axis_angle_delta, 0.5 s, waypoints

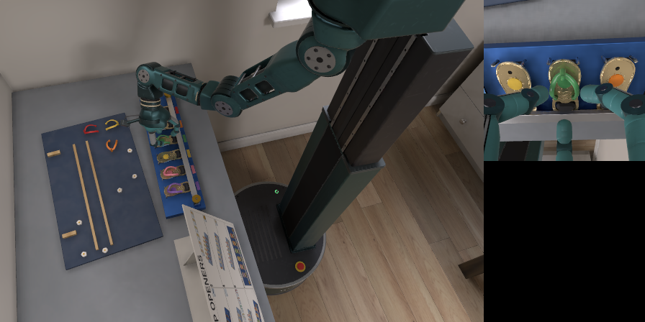R 422 -222 68, -18 0 -98, -48 -87 9, 42, tips 0 -29 152, 25 15 153, -26 15 152. Base. Camera 419 488 1135, -19 -46 -87, -97 24 9

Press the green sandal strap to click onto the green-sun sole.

position: 1.0 -0.1 0.2; rotation: -0.22 0.36 0.90 1.7; gripper: 0.7; thumb: 0.0 1.6 -0.3; index: -1.8 -1.1 -0.4; middle: 1.7 -1.0 -0.4
base: 0.0 0.0 0.0
